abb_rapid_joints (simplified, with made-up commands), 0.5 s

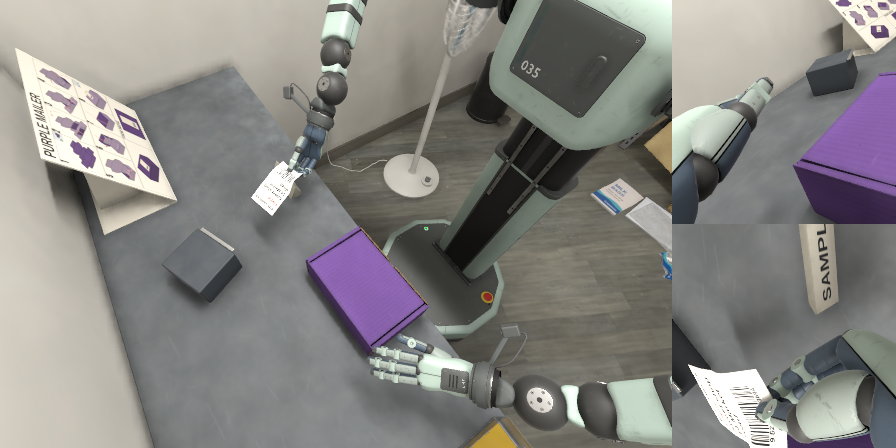R joints 61 78 77 117 2 19 72, 476 -268 927, 87 49 -9, -6 -9 -99, 0, tips 13 35 104, 17 44 105, 4 42 105, -11 39 102. L joints 89 50 26 92 -37 -10 -65, 480 188 890, 1 -59 -81, -85 42 -32, 25, tips 47 -87 62, 23 -121 81, 4 -129 86, -15 -121 82. Torso joints 830. Base. Camera 651 198 1510, -27 -42 -86, -85 53 0
T_ROB_R: MoveAbsJ [60.9,77.9,76.8,117.1,2.5,19.1,71.8], v10, fine, tool0;
T_ROB_R: g_MoveTo 0.0;
T_ROB_R: Set_thumb [13.0,34.5,104.4];
T_ROB_R: Set_index [17.4,43.6,105.1];
T_ROB_R: Set_middle [4.0,42.3,105.5];
T_ROB_R: Set_ring [-10.8,39.4,101.8];
T_ROB_L: MoveAbsJ [89.1,49.8,25.5,92.4,-37.0,-10.0,-64.6], v10, fine, tool0;
T_ROB_L: g_MoveTo 25.2;
T_ROB_L: Set_thumb [46.5,-87.2,62.4];
T_ROB_L: Set_index [22.9,-120.9,81.3];
T_ROB_L: Set_middle [3.6,-128.9,85.7];
T_ROB_L: Set_ring [-14.9,-121.5,82.0];
Set_torso [830.3];
Set_base [0.0,0.0,0.0];

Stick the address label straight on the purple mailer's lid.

T_ROB_R: MoveAbsJ [50.8,59.3,76.7,130.4,-12.2,55.8,64.9], v300, fine, tool0;
T_ROB_R: Set_thumb [12.3,45.8,100.3];
T_ROB_R: Set_index [16.9,36.8,102.4];
T_ROB_R: Set_middle [4.1,39.0,104.0];
T_ROB_R: Set_ring [-9.9,38.4,101.2];
T_ROB_L: MoveAbsJ [100.2,37.6,14.9,91.0,-30.3,-15.7,-86.6], v100, fine, tool0;
T_ROB_L: g_MoveTo 25.3;
T_ROB_L: Set_thumb [46.6,-87.2,62.3];
T_ROB_L: Set_index [22.8,-120.3,81.9];
T_ROB_L: Set_middle [3.5,-128.6,86.0];
Set_torso [831.8];
Set_base [-0.1,0.0,0.0];
